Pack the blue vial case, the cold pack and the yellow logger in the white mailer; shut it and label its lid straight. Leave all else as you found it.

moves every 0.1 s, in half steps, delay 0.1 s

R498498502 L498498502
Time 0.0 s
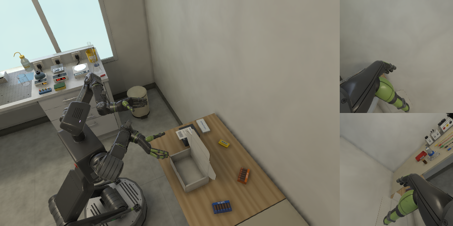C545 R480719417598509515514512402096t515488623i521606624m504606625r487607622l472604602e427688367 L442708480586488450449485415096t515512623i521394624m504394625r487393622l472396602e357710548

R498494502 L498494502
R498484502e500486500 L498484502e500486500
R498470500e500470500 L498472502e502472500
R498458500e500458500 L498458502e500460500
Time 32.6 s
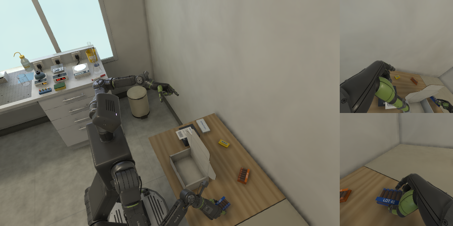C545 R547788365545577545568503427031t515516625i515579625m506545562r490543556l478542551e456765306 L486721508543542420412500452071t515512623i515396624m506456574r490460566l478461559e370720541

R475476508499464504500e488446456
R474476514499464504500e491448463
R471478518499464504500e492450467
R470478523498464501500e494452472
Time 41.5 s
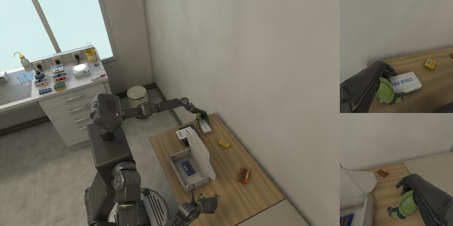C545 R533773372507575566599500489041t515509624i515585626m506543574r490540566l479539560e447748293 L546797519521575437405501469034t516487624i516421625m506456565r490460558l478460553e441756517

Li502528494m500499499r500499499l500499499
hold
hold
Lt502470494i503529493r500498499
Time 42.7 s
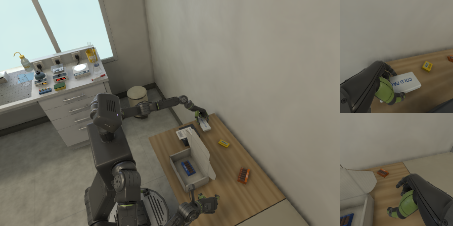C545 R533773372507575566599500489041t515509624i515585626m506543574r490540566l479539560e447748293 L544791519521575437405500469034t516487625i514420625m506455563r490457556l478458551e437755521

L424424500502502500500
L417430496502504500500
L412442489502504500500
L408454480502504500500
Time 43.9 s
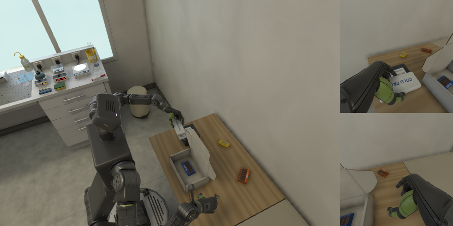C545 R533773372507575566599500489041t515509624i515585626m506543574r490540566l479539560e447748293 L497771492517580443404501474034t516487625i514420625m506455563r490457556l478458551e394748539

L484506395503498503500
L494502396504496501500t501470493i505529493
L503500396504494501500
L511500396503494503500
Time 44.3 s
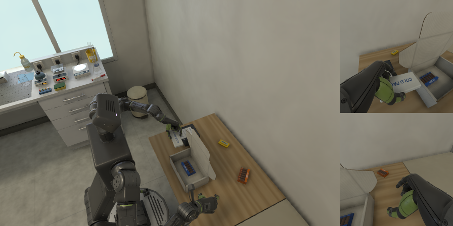C545 R533773372507575566599500489041t515509624i515585626m506543574r490540566l479539560e447748293 L493773470517582445404501472034t516487624i514420625m506455563r490457556l478458551e402758533

L523502398501494502500
L532504401504494501500
L541508407504492501500
L548510411502492500500
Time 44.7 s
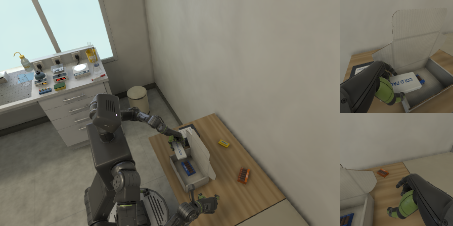C545 R533773372507575566599500489041t515509624i515585626m506543574r490540566l479539560e447748293 L499774446519584449406501466034t515487624i516420625m506455563r490457556l478458551e427771514

L553518416501492502500e574514417
L553526426502494500500e559508426
L539544450502496500500t503470494e527512449
L519562474e494520472
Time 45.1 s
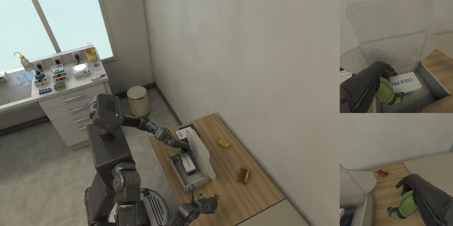C545 R533773372507575566599500489041t515509624i515585626m506543574r490540566l479539560e447748293 L511780428521585451408500461034t515487624i516420625m506455563r490457556l478458551e439774499

L504566493500498500500e478522488
L498560500e474518496
L497544503e480512499
L498528501t503477496i501522496e487508501
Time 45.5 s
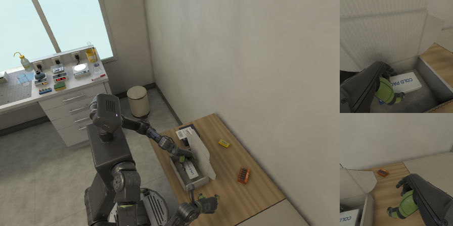C545 R533773372507575566599500489041t515509624i515585626m506543574r490540566l479539560e447747293 L513792426521585452408499460034t515487624i516420625m506455563r490457556l478458551e435777497

Lt501492499i500507499
Lt499501500i500499500
Lt499503500i500497500
Lt498505500i500496500
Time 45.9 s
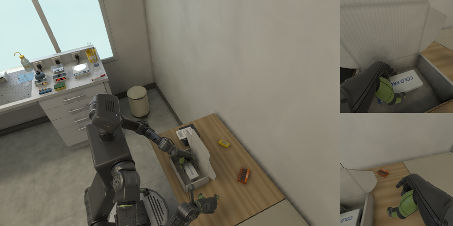C545 R532773372507575566599500489041t515509624i515585626m506543574r490540566l479539560e447747293 L513795426521585451408500460036t516488624i516419625m506455563r490457556l478458551e434778498

Lt499507500i500493500m500501505r500502504l501502502
Lt499505500i499496500m500501506r500502505l501503503
L498496501t500501500m500500506r500502509l500501504
L500478502i499501500m500500506r500501508l500500503
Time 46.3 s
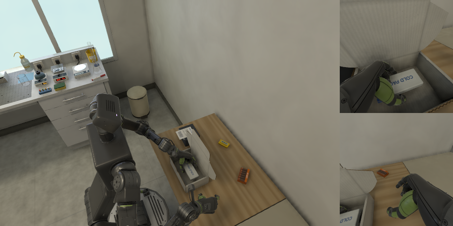C545 R533773372507575566599500489041t515509624i515585626m506543574r490540566l479539560e447747293 L513796426521585451408500460045t515495624i516412625m506456567r490459559l478460553e434778498

L500456502m500500505r500500508l500500502
L497432503m500500504r500500503l500500502
L489420512t500495500i500506500r500499500l501500504
L470432538500498500500m500500501r500500498e505480532
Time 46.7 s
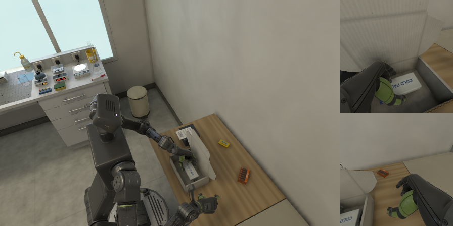C545 R533773372507575566599500489041t515509624i515585626m506543574r490540566l479539560e447747293 L513788426521585451408500460044t515494624i515413625m506456573r490460568l478461556e437776497

L451454566500496500500i500504500e472486557
L442470585498496500500t500498500i500503500e449490568
L443478589498496500500t501490499i501511499m500500498r500500498l500500498e437488571
L453482593500496500500t500497500i500504500m500501500r499500500l500501500e433480572
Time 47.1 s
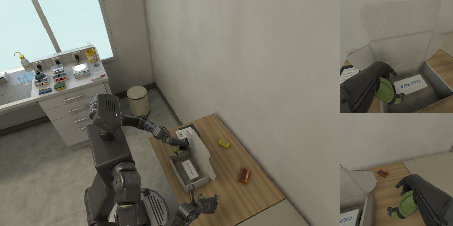C545 R533773372507575566599500489041t515509624i515585626m506543574r490540566l479539560e447747293 L504777438522585452409500458036t515489624i515419625m506456574r490460566l479461560e432773508

L464482596500494500500t500501500i500496500m500500501e430472569
L480484600498492500500r500500501l500500501
L496486602496492499500i500496500
L517490599496492499500
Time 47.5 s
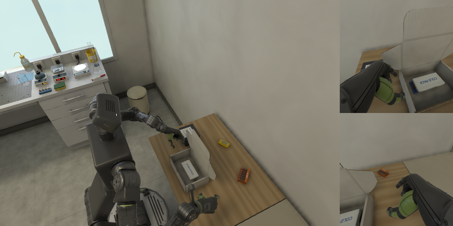C545 R533773372507575566599500489041t515509624i515585626m506543574r490540566l479539560e447747293 L497773462525584452412500453035t515487624i515419625m506456574r490460566l479461560e413766525

L539494594499490498500
L561498579499490498500
L579502565497488497500
L590508546497488497500
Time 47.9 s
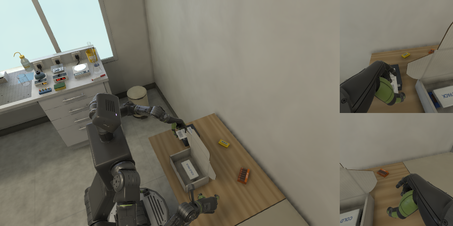C545 R532773372507575566599500489041t515509624i515585626m506543574r490540566l479539560e447747293 L505772479529583452415500448035t515488624i515419625m506456575r490460566l479461560e411762529

L595510533497490495500e557502479
L598512522497490495500e564502472
L600514514497488495500e571504464
L599514506497488495500
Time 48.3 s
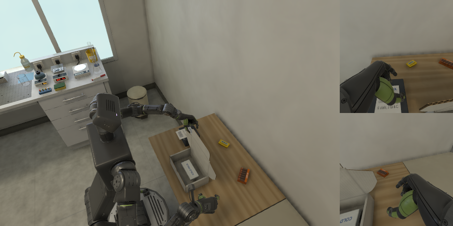C545 R533773372507575566599500489041t515509624i515585626m506543574r490540566l479539560e447747293 L525774487534581452419500442035t515488624i515419625m506456575r490460566l479461560e422762525

L599516499497488495500
L598518493497488495500
L598524487497488495500
L594532486497486495500
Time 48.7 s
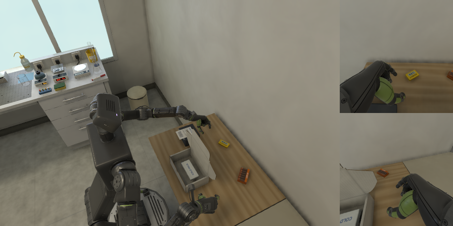C545 R533773372507575566599500489041t515509624i515585626m506543574r490540566l479539560e447747293 L548778488540578453424500435035t515488624i515419625m506456575r490460566l479461560e438763515

L584542485497488495500
L563540488497490497500
L541532491
L519516496500496498500
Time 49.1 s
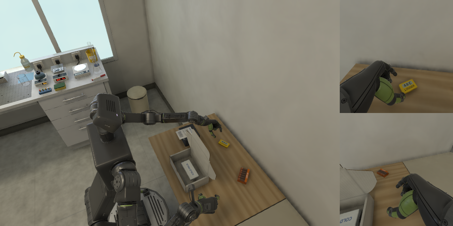C545 R533773372507575566599500489041t515509624i515585626m506543574r490540566l479539560e447748293 L566786485546576454429500429035t515488624i515419625m506456575r490460566l479461560e451761502

L504504499
L498498500
hold
hold
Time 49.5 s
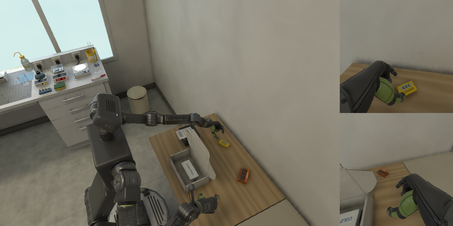C545 R533773372507575566599500489041t515509624i515585626m506543574r490540566l479539560e447748293 L569788485547576455430500428035t515488624i515419625m506456575r490460566l479461560e453760499

hold
L507522489
L515544479t500498500i500501500
L519552474t500493500i500506500m500500499r500500499l500500499
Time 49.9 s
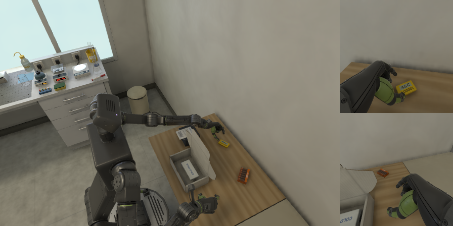C545 R533773372507575566599500489041t515509624i515585626m506543574r490540566l479539560e447748293 L570791483547576454430500428035t515488624i515419625m506456575r490460566l479461560e453760498

L518544478t500499500i500501500m500500499r500499500l501500500
L514536483m500501500
L511524488t500502500i500498500m500500501l500500501
L503512495
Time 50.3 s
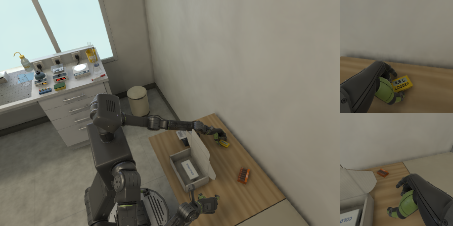C545 R533773372507575566599500489041t515509624i515585626m506543574r490540566l479539560e447748293 L575801478547576454430500428032t515486624i515421625m506457574r490459566l479461560e458759489

hold
Lr500501500
Lt499495500i500505500
hold
hold
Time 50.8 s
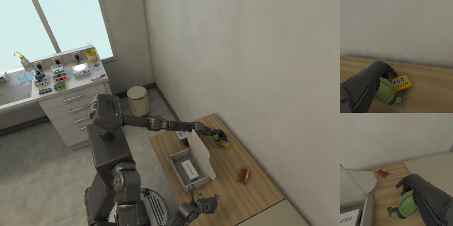C545 R533773372507575566599500489041t515509624i515585626m506543574r490540566l479539560e447748293 L575802478547576454430500428031t516485624i515421625m506456575r490460566l479461560e459759488

Lt499496500i500505500
Lt499496500
Lt499496500i500504500
Lt499495500i500505500
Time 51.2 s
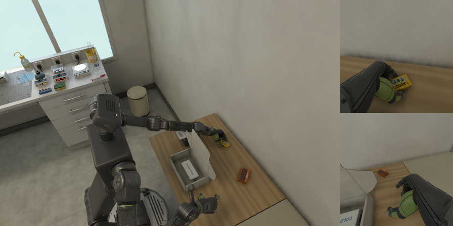C545 R533773372507575566599500489041t515509624i515585626m506543574r490540566l479539560e447747293 L575802478547576454430500428024t516481625i516426625m506456575r490460566l479461560e458759488

Lt499496499i500504499m500500499
Lt500485497i501515497m500500497r500499498l500500498
Lt501475493i503524493r500500497l501500497
L498498501t501472491i503527491m500500497r500500497
L498492501t501471491i503528491m500500497r500500497l501499497
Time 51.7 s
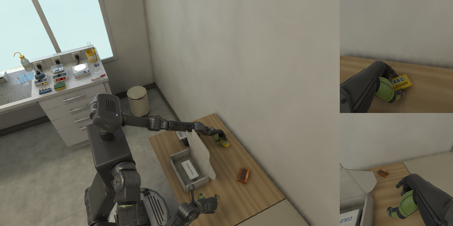C545 R533773372507575566599500489041t515509624i515585626m506543574r490540566l479539560e447747293 L575802478547576455430500428021t516478624i516429625m506456572r490460564l479461558e459759488

L498480501t501475493i503525492m500500497r500500497
L498464501t501484496i503517496m500500497r500500497l500500498e500492516
L498454501t501488497i502513497m500500497r500500497l500500498
L498466501m500500497l500500498
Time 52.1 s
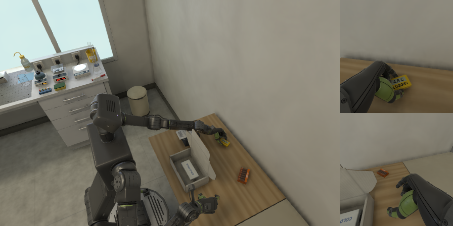C545 R533773372507575566599500489041t515509624i515585626m506543574r490540566l479539560e447748293 L575797478547576455430500428021t515478624i515429625m506456568r490460560l479460555e458759490

Lm500500497r500499497l500499498
Lt501486498m500500497l500499498
hold
L494496501m500499498r499499499l500499498
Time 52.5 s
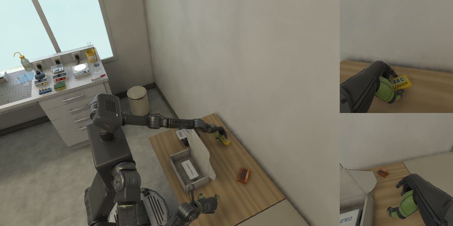C545 R533773372507575566599500489041t515509624i515585626m506543574r490540566l479539560e447748293 L575794478547576455430500428021t515479624i515429625m506456564r491459557l479459552e458758491

L471484507500502500500
L447468516500504500500
L424456523498506500500t501485496i502514497r500499499
L409448525498508500500t501482495i502517496
